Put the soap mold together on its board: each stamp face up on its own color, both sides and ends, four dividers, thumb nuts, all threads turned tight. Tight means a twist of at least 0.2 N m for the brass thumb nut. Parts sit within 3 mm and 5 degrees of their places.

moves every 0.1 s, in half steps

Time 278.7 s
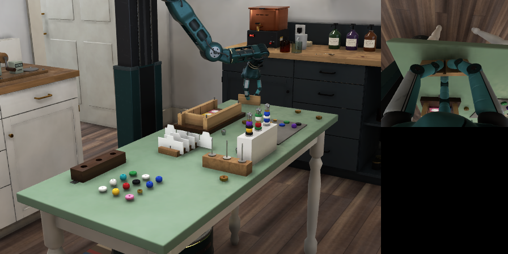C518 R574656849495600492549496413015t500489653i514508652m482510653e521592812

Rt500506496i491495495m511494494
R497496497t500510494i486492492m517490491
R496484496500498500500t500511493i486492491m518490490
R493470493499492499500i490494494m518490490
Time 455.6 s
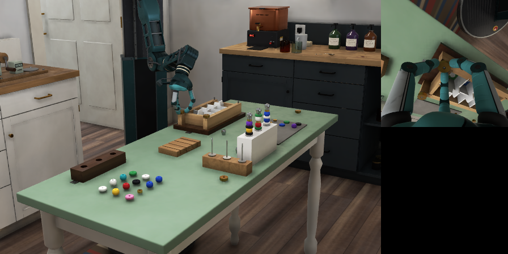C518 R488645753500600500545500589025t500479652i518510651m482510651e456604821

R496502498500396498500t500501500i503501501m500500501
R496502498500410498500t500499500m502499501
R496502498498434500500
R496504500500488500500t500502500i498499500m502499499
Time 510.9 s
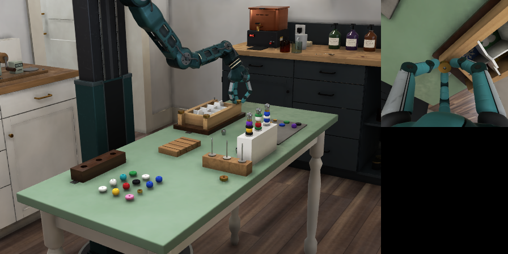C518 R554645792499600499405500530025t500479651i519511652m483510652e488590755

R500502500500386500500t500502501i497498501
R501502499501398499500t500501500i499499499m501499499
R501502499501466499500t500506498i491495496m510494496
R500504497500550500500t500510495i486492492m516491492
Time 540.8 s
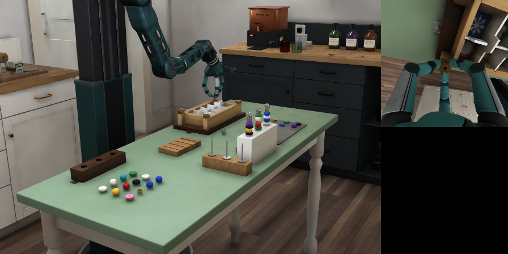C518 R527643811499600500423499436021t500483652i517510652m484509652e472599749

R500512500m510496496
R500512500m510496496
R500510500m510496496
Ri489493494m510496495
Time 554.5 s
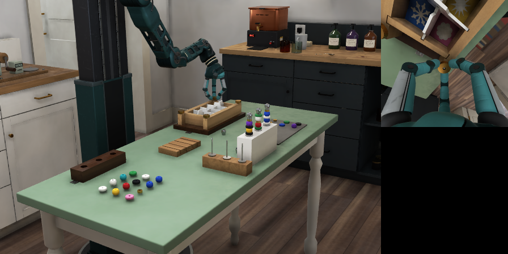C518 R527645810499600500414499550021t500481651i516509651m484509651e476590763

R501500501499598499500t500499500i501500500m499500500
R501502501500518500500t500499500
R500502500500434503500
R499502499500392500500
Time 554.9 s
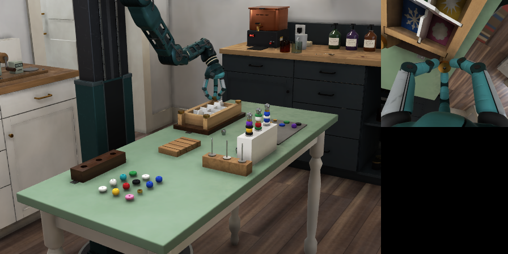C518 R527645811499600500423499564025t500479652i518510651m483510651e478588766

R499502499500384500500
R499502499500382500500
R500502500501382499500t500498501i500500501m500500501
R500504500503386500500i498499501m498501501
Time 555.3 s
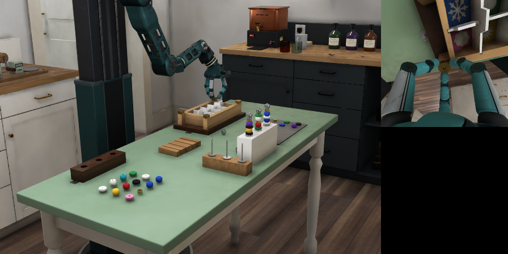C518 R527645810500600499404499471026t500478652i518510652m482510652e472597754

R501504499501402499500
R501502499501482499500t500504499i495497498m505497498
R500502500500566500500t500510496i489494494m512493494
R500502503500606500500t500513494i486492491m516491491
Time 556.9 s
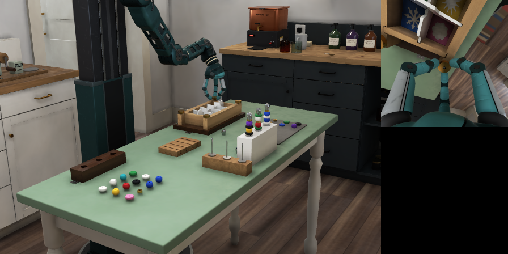C518 R527645811499600500416499555025t500479652i518510652m482510651e478588766

R500502497500384500500i497498498
R500502497501382499500t500501499
R500504500501382499500t500498501i501501501m498501501
R500504500500386500500t500503499i497498499m504498499
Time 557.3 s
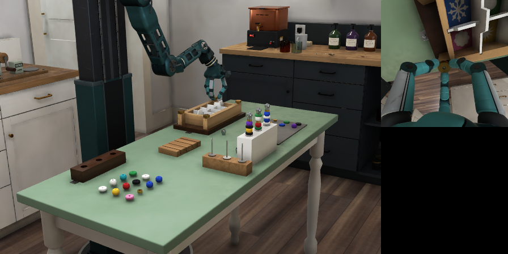C518 R527645810499600499404499470026t500478652i518510651m482511652e472597754

R503502500500404500500t500508498i490494496m510494496
R501502499501482499500t500512495i485491492m515491492
R501502499500566500500
R500502500500606500500t500507496i489494494m511494494
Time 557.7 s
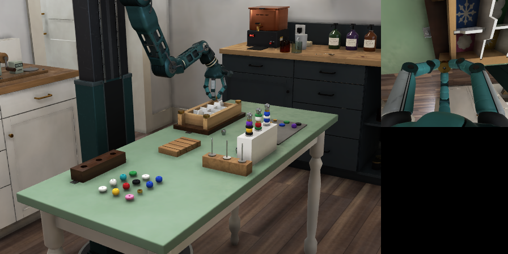C518 R527645810499600500403499476021t500481651i516509651m484509651e472598752

R500502500499616499500t500506498i491495496m509495496
R500502500499618499500t500507497i489494495m510494495
R500502500500618500500t500506498i491495496m508495496
R500502500500616500500t500502499i497498499m503498499
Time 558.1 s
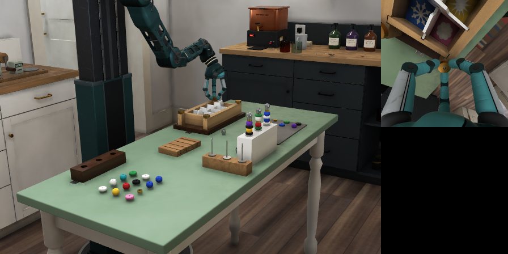C518 R527645810500600501420499560021t500480651i516509651m484509651e476590763

R500502500499596501500t500499500i501500500m499500500
R500502500499518501500
R500502500500434500500
R499502499501394499500
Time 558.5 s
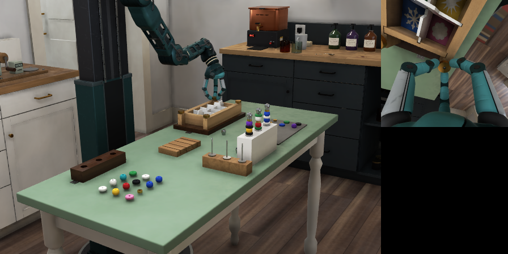C518 R527645811499600500417499555025t500479651i518510652m483510651e478588766

R500502497501384499500
R501502499500382500500
R500502500500382500500t500498501i499500501m498501501
R500502500500384500500t500501500i499500500m501499500
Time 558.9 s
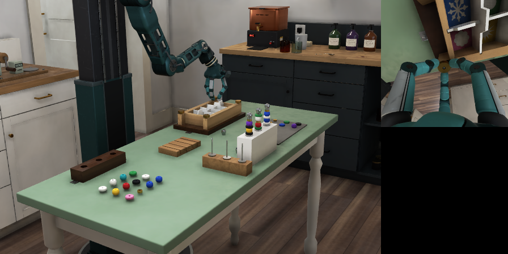C518 R527645810499600499404499470026t500478652i518510652m482510652e472597754

R503502500501402499500t500505498i493496497m507496497
R501502499501482499500t500511495i486492492m513492493
R500502500500566500500t500511495i485492492m514492492
R500502500500608500500t500506498i492495496m509495496
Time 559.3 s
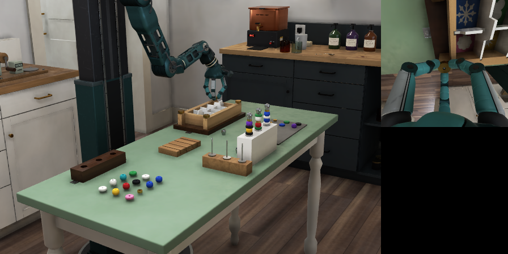C518 R527645810499600499403499475021t500481651i516509651m484509651e472598752

R500500500500618500500t500506498m509495496
R500500500500618500500t500507497i490494495m511494495
R500502500499618499500t500506498i491495496m509495496
R501502501497616500500t500502499i497498499m503498499
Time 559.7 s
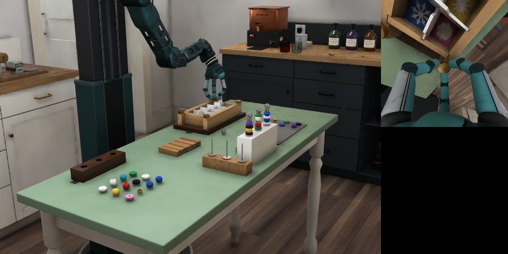C518 R527645810500600501419499559021t500480651i516509651m484509651e476591763

R501500501497598500500t500499500i501500500m499500500
R500500500499520499500t500499500
R500502500500434500500
R499502499500394503500
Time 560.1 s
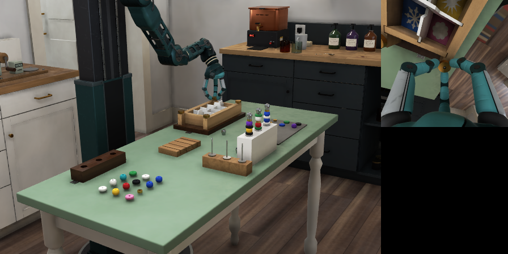C518 R527645811499600500416499555025t500479651i518510652m483510651e478588766

R500502497499384501500
R500502497500382500500
R500502500501384499500t500498501i501501501m500500501
R500504500501386499500t500501500i499499500m501499500
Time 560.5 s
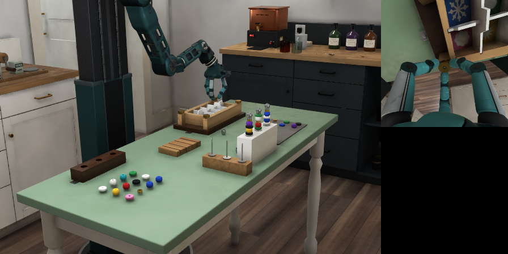C518 R527645810499600499402499481025t500478652i518510652m482510651e472597754

R501504499501402499500t500506498i492495497m507496497
R501502499501482499500t500511495i485492492m513492493
R500502500500566500500t500511495i485491491m514492492
R500502500499606501500t500505498i492495496m509495496
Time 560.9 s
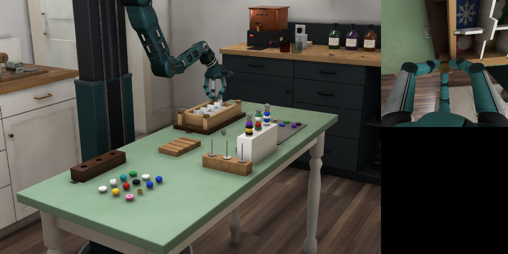C518 R527645810499600500403499475021t500481651i516509651m484509651e472598752

R500500500500616500500t500505498i491495496m510494495
R499500501499620499500t500507497i490494495m511493494
R501500501499620499500t500506498i491495496m509495496
R501500501497616500500t500502499i497498499m503498499
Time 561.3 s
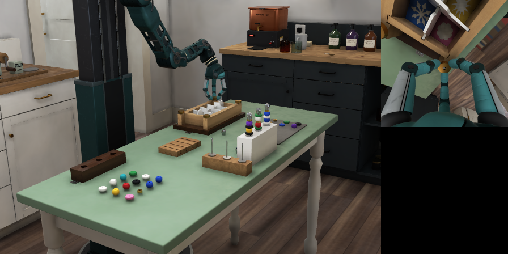C518 R527645810500600501419499559021t500481651i516509651m484509651e476591763

R500500500497606500500t500499500i501500500m499500500
R500500500497566500500t500499500
R501500499499526501500
hold
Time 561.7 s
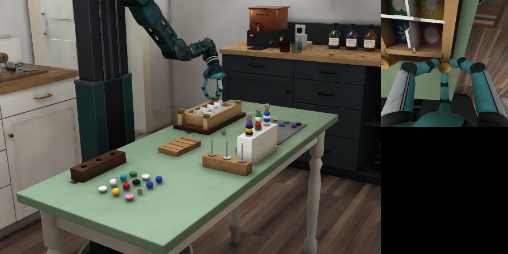C518 R527645810500600500449500586025t500479651i518510652m483510651e482583771

R500500500500500500500
R500502500500492500500
R500502500500452500500
R500504500500410500500i498499499
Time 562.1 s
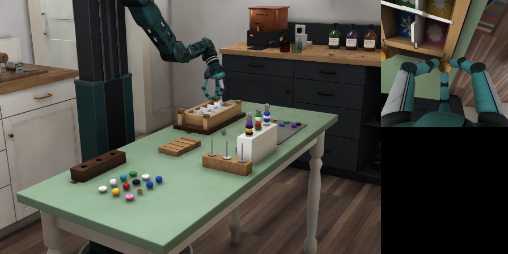C518 R527645810499600500437500577025t500479651i518511652m483510651e480585769

R499504499500390500500
R499502499500384500500i498499499
R499502499500384500500
R501502499501384499500t500497501i501501500m500500501
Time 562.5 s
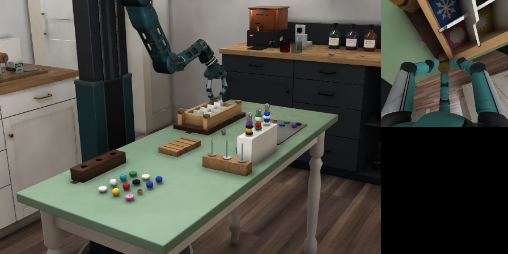C518 R527645810499600499400499503025t500479651i517510651m483510651e473595757

R501502499501384499500t500501500i499500500
R501502499500402500500t500505498i493496497m507496497
R500504500500482500500t500511496i487492494m513492493
R500504500500566500500t500511495i485492492m514492492
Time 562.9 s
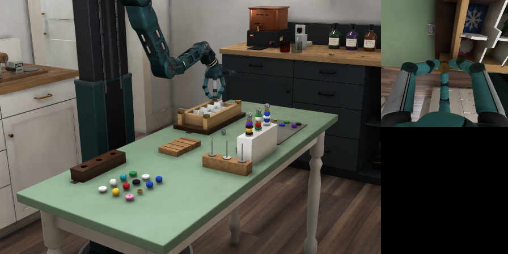C518 R527645810500600499410499456021t500481651i516509651m484509651e472599750

R500502500500606500500t500507497i489494495m511494494
R501502501500616500500t500508497i489493494m512493494
R501502501500618500500t500509496i487493493m513492493
R501502501499618499500t500507497i490494495m510494495
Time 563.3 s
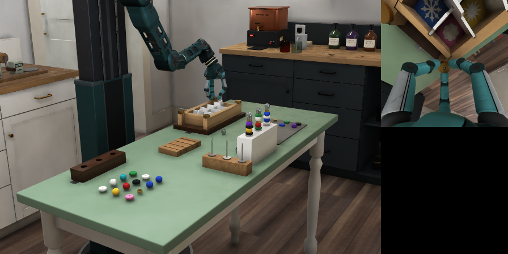C518 R527645810499600501408499540021t500481651i516509651m484509651e474593760

R501502501499616499500t500502499i497498499m503498499
R501500501500598500500t500499500i501500500m499500500
R501500501499520501500t500499500
R501502501499436501500
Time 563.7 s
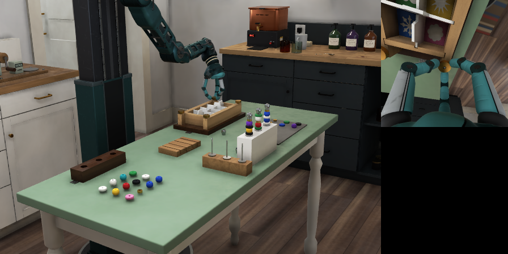C518 R527645811500600500430500571025t500479651i518511652m483510651e480585768

R499502499500392500500
R497502497500384500500
R499502499500384500500
R501504499500384500500t500497501i502501501m498501501
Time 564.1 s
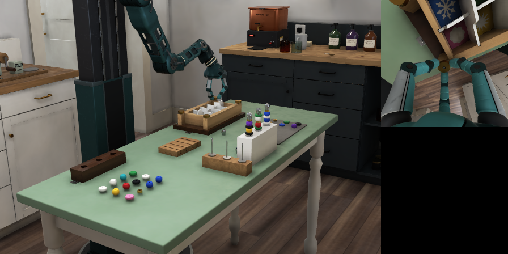C518 R527645810500600499400499492025t500479651i518510651m483510651e473595757

R501504499500384500500t500503500i496498499m504498499
R501504499500402500500t500508497i490494495m510494495
R500502500501482499500t500512495i485491492m515491492
R500502500501566501500
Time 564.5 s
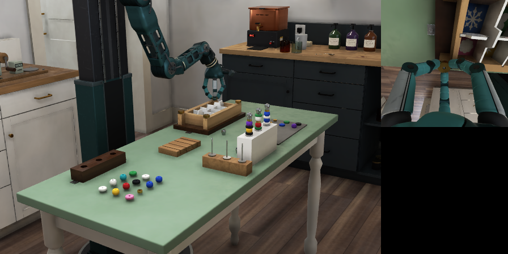C518 R527645810500600500410500456021t500481651i516509651m484509651e471599750

R501502501501606501500t500507497i490494495m511494495
R501500501500616500500t500506497i492495496m509495496
R501500501499618499500t500507497i490494495m510494495
R501502501497618500500t500506497i492495496m509495496
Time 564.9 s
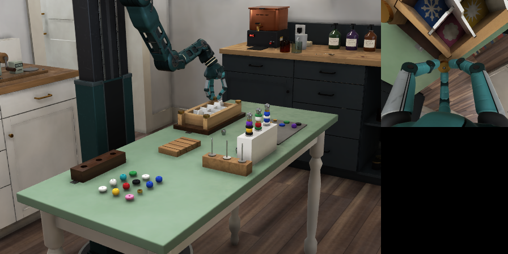C518 R527645810500600501408499540021t500480651i516509651m484509651e474593760

R503500500499616501500t500502499i497498499m503498499
R501500499497600500500t500499500i501500500m499500500
R501500499497520500500
R499502499499436501500
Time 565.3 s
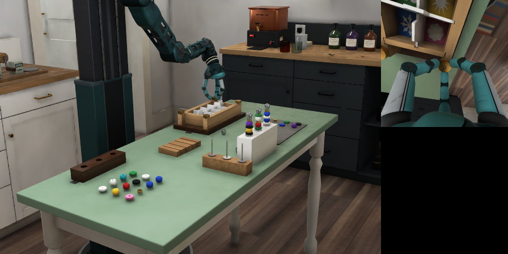C518 R527645811500600500430500571024t500479651i518511651m483510651e480585768

R497502497501394501500
R499502496500384500500
R501502499500382500500
R500504500500382500500t500497501i500500501m498501501
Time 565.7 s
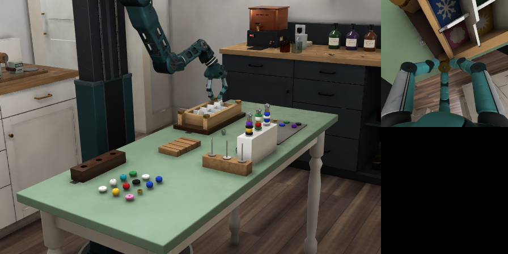C518 R527645810499600499400499492025t500479651i518510651m482510651e473595757

R500504500500384500500t500498501i502501501
R501502499501402499500t500503499i495497498m505497498
R501502499501482499500t500509496i489493494m512493494
R499504499501566501500t500512495i485491492m516491492
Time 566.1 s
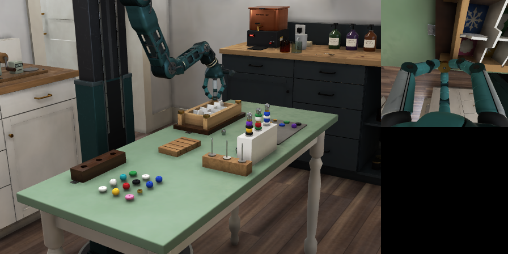C518 R527645810500600500414500449023t500480651i516509651m483510651e472599750

R500502500500606500500
R500502500500616500500t500508497i489494495m512493494
R499502501500620500500t500509496i488493494m514492493
R500500503499618499500t500506498i491495496m511494495
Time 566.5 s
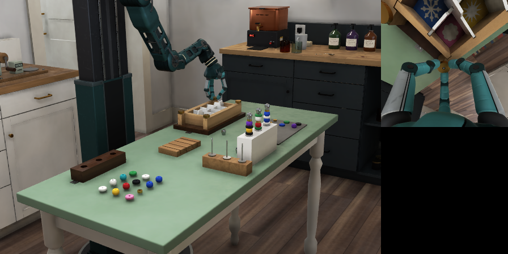C518 R527645810500600501408499540020t500480651i515509650m484509651e474593760

R503502503497616500500t500502499i497498499m503498499
R504502499499608501500t500500499i501500500m499501500
R502500496499568501500
hold
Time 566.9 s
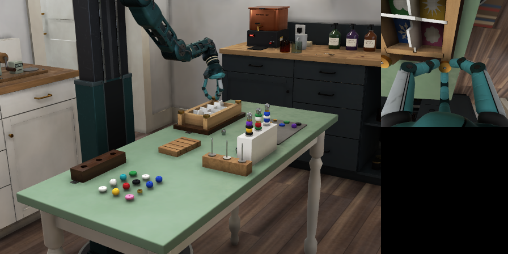C518 R527645810500600500448500586024t500480650i518510652m482510652e481583770

hold
Rt500501501
R500502503500492500500t500501500
R500504503500454500500i497498498
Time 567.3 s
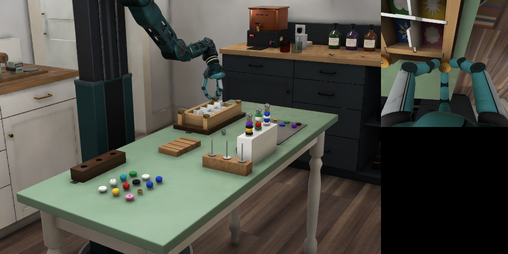C518 R527645810500600500443500582024t500480651i518510651m482510651e481583770

R501504501501412501500
R500502500500390500500
R499502499500384500500
R499502499500382500500i496498499
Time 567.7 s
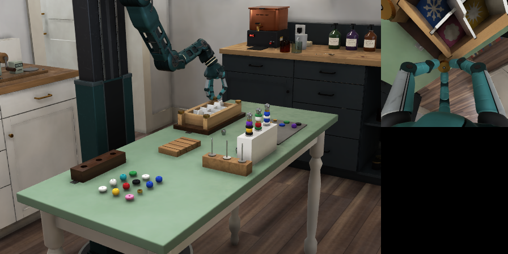C518 R527645810499600499401499514024t500479651i517510650m483510651e474593760

R501502499501382499500t500497501i502501501m500500501
R500504500501386499500t500501500i499499500m503498499
R501504499501398499500t500510497i488493494m514492493
R503502500501442499500t500519491i477487486m524486485
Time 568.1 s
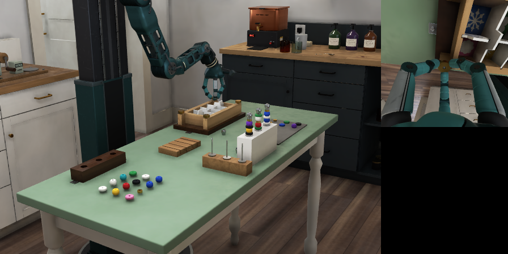C518 R527645810500600500420500441021t500481651i517510651m484509651e472599750

R503502500500494500500t500520490i475485483m525486483
R500502500500536500500t500516491i478488486m523487485
R500500500500564500500t500517491i477487485m525485483
R500500500500586500500t500515492i479488487m523487485
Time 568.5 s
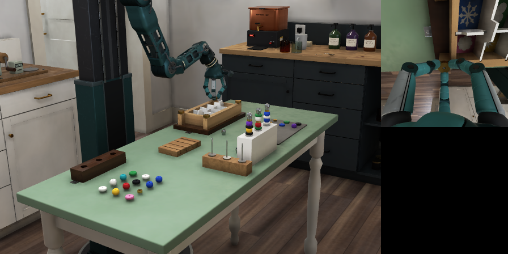C518 R527645810499600500405499468019t500481651i515509650m485509651e471598751

R501502501500600500500t500518491i477487485m525486483
R504502502499606499500t500519490
R506502500497608500500m523487484
R504502499497604500500
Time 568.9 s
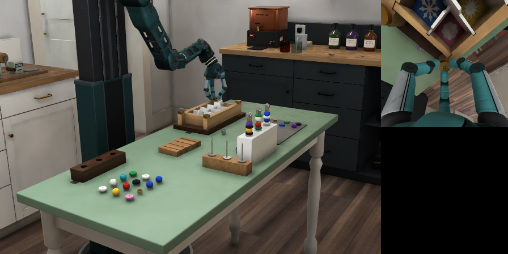C518 R527645811500600500410499543020t500481650i517510651m486508650e475592761

R500502497499596501500
R499500499500584500500t500517491i475486484
R501500499497568500500
R503502497497540500500t500519490i478488485
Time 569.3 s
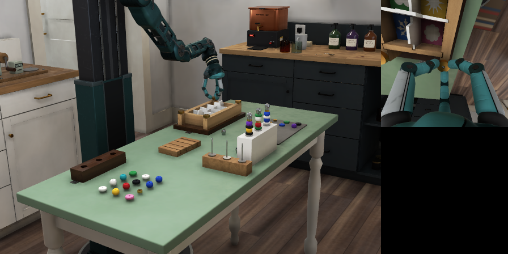C518 R527645811500600500445500584019t500480651i515509650m486508650e481584770

R503502494
R500500494500506500500
hold
R499502496
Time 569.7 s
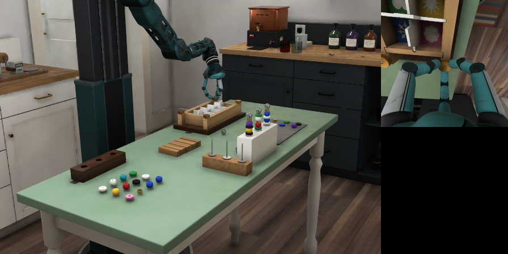C518 R527645811501600500449500586019t500481650i516509650m486508650e481583771

R500502500500500500500i476486484m522487485
hold
hold
R499502499
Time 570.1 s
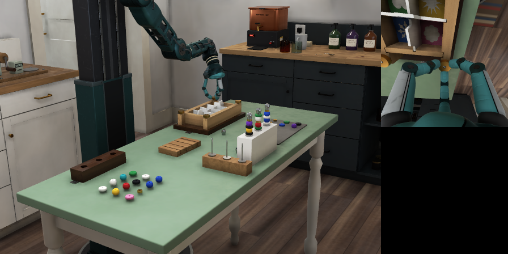C518 R527645811501600500448500585019t500481650i516510650m486508650e482583771

Rt500516492i479487487m519489488
Rt500507497i490494496m508495496
R499502496499500501500t500499500i500500501m500500501
R499502496500498503500i501500500m499500500
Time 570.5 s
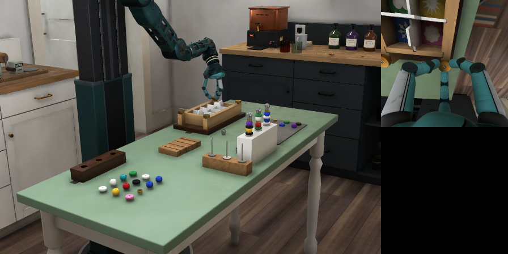C518 R527645811500600500448500585021t500481651i517510651m485509651e482583771

R499502496500494500500
R499504499500472500500
R499504499500446500500
R499504499500428500500m503498499
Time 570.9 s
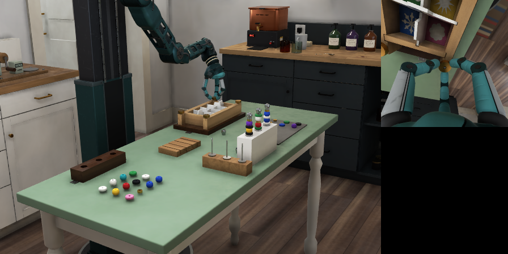C518 R527645810500600500426500567024t500480651i518511651m483510651e479586768

R499502499500420500500i498499500
R500502500500418500500i498499499m504498498
R500502500500420500500t500499501i499500500m502499500
R500502500501420499500t500510496i487492493m514492493
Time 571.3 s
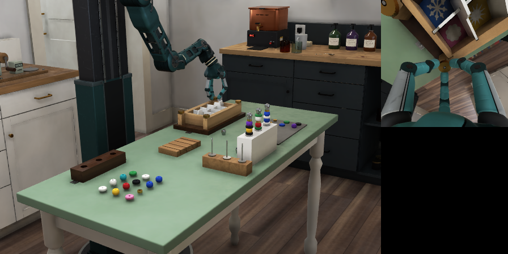C518 R527645810499600499402499520024t500479651i518510651m483510651e474594759

R500502497501422499500t500520490i475486484m525485483
R500502497501452499500t500524486i469482477m531482476
R504500499501488499500i471483479m529483478
R504500499500520500500i473484480
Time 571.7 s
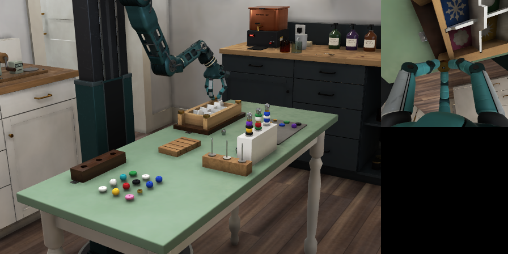C518 R526645810500600500401500487019t500481651i515509650m486508650e472597754

R506500500500542500500
R506500500500558500500
R504500499500570500500
R504500499500576500500
